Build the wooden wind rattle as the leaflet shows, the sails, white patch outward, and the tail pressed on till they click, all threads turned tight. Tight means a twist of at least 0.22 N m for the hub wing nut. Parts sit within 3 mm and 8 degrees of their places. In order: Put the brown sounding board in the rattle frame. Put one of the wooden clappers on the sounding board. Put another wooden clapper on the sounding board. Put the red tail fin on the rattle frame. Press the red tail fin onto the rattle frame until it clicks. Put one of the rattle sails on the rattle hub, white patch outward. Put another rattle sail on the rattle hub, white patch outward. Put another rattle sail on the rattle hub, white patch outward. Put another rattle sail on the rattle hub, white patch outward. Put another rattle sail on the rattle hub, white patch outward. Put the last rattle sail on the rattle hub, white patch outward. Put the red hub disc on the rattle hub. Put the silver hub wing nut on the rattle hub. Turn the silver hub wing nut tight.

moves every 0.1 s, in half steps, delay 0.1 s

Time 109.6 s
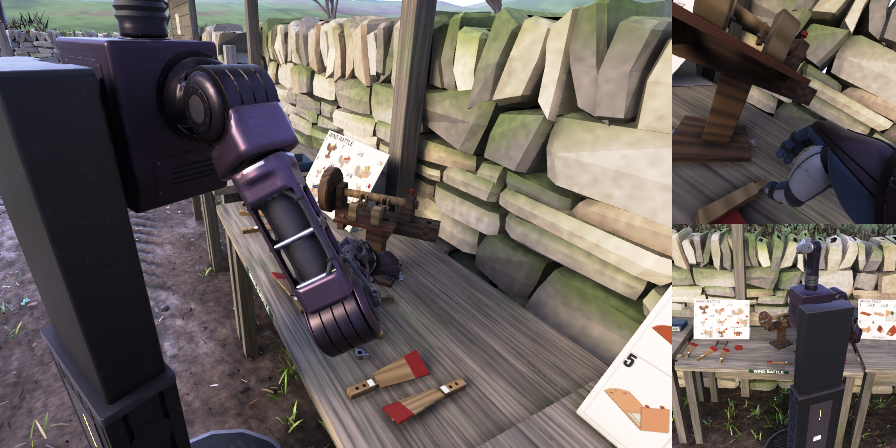C526 R529632446511593536580470552030t513518605i520561606m505561605r492534555l482533550e503583351

R493510507475472483500
R494510506478472483500
R494510506478472483500
R494510506476470481500
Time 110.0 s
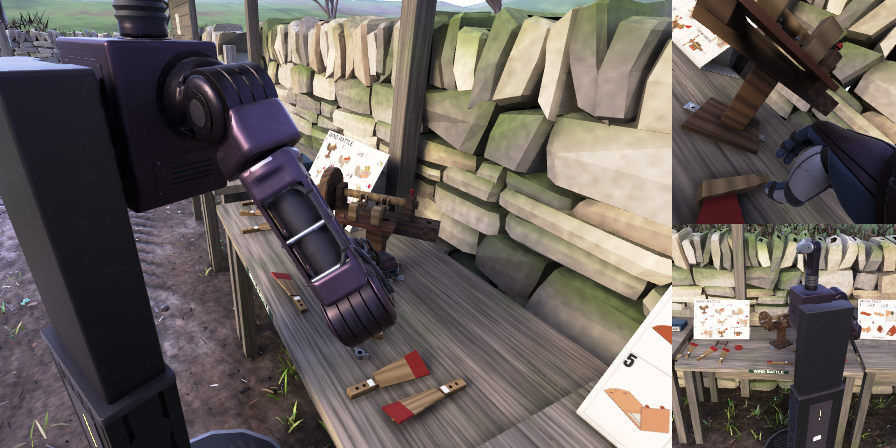C526 R529634446517596524564471571030t513518605i520561606m505561605r492534555l482533550e508580354

R493508507476470481500
R493508507476472481500
R491508508476472481500
R490506510476472481500
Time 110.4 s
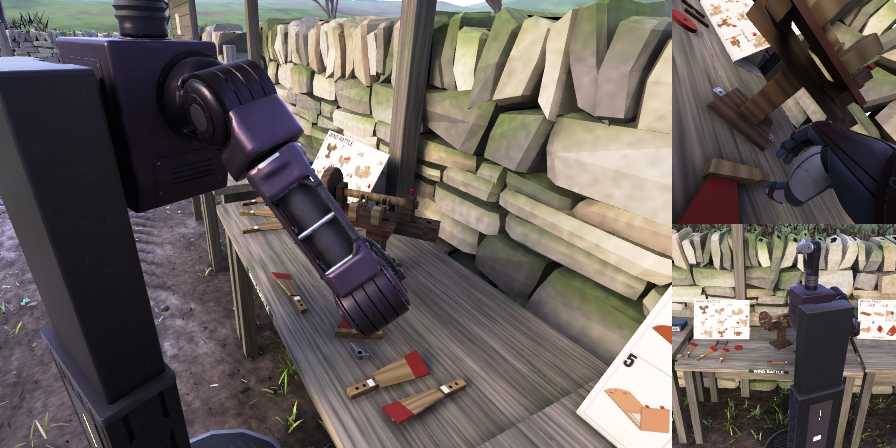C526 R528636447526596513545476586030t513518605i520561606m505561605r492534555l482533550e512578357

R490502513476472481500
R487500513476472481500
R486500514478472483500
R484500515478472483500
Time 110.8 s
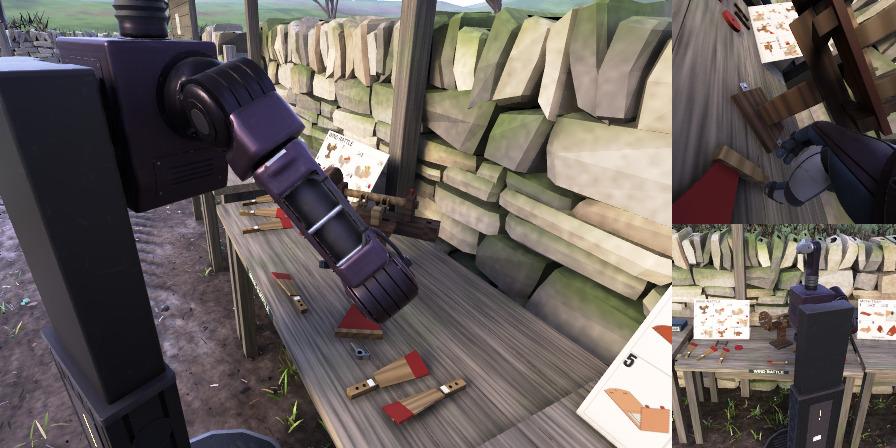C526 R526636449537593504525486596030t513518605i520561606m505561605r492534555l482533550e516577362

R484498515479474481500e516490529
R486498514482478484500
R487498513485480487500
R491498508489486491500
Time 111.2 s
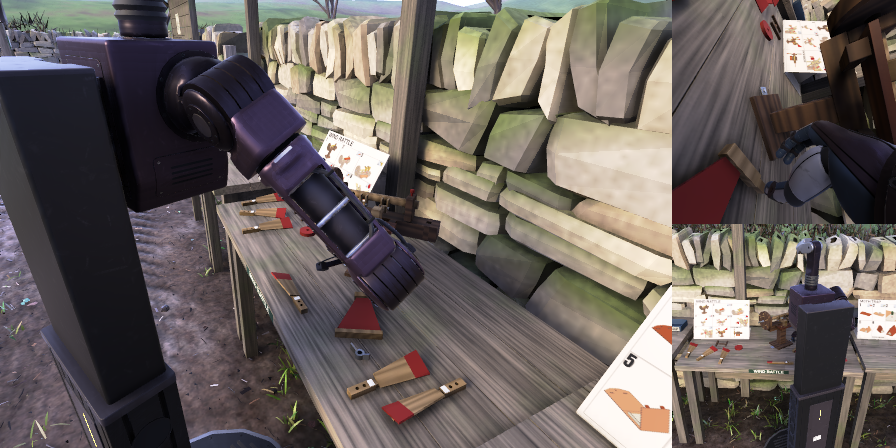C526 R524636451547588499509496600030t513518605i520561606m505561605r492534555l482533550e518575367

R493498504493492496500
R494498503497496497500
R496500501497498497500
R499500501499498499500
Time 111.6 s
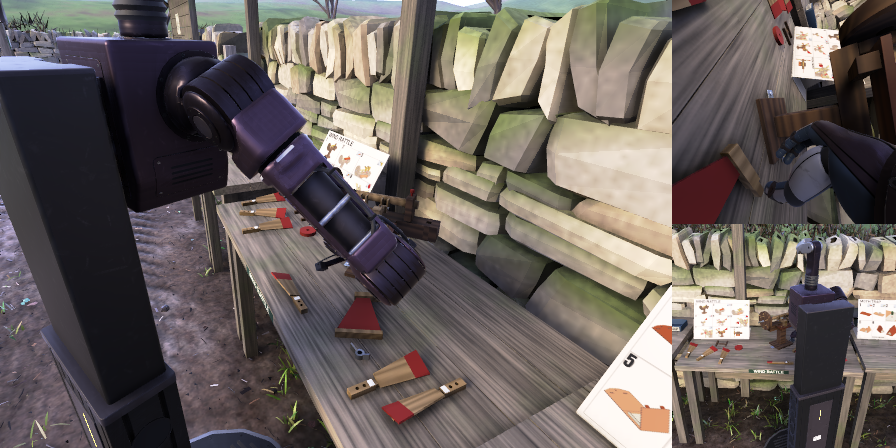C526 R523636452550587498504499600030t513518605i520561606m505561605r492534555l482533550e519575368

R499500501
hold
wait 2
R504520499
R510540499
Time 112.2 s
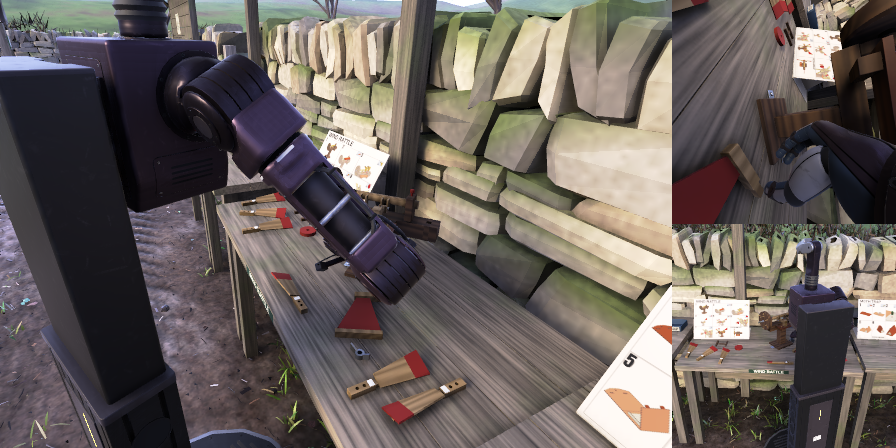C526 R523636452550587499504500600030t513518605i520561606m505561605r492534555l482533550e518575368

R514556497
R516556499
R513550499499500499500
R508540500
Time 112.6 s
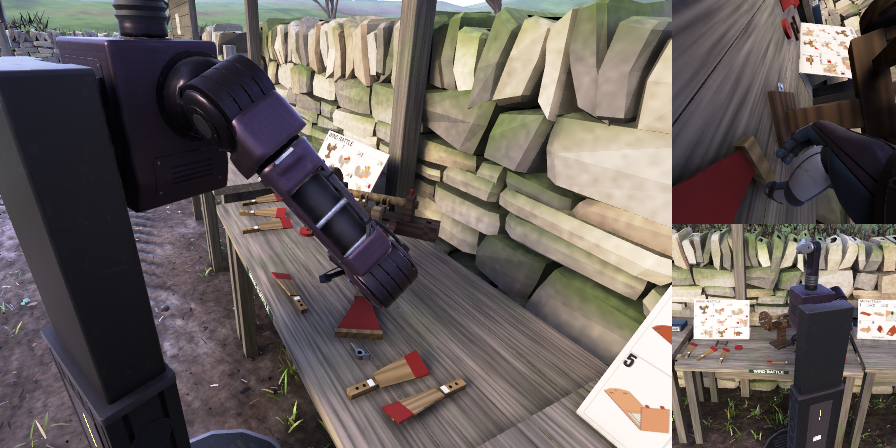C526 R526646451550587498504500600030t513518605i520561606m505561605r492534555l482533550e515578370

R503522500
R500508500
hold
hold
